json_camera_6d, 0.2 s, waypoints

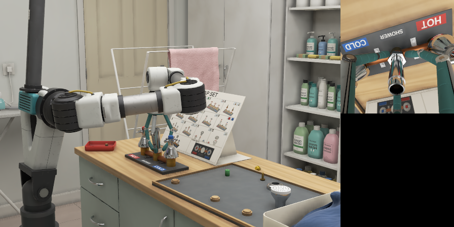R -52 142 1929, 1 98 18, 22 -18 96, 38, tips 0 -25 199, 22 13 199, -22 12 200. Base. Camera 1430, -1 -98 -18
{"arm": {"position": [-0.052, 0.142, 1.929], "rotation": [-0.976, -0.033, 0.217, 0.219, -0.177, 0.960], "gripper": 0.038, "thumb": [0.000, -0.025, 0.199], "index": [0.022, 0.013, 0.199], "middle": [-0.022, 0.012, 0.200]}, "base": [0.000, 0.000, 0.000]}

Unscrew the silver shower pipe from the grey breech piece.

{"arm": {"position": [-0.053, 0.141, 1.928], "rotation": [-0.685, -0.130, 0.717, 0.728, -0.127, 0.673], "gripper": 0.047, "thumb": [0.000, -0.031, 0.199], "index": [0.025, 0.014, 0.199], "middle": [-0.026, 0.015, 0.200]}, "base": [0.000, 0.000, 0.000]}
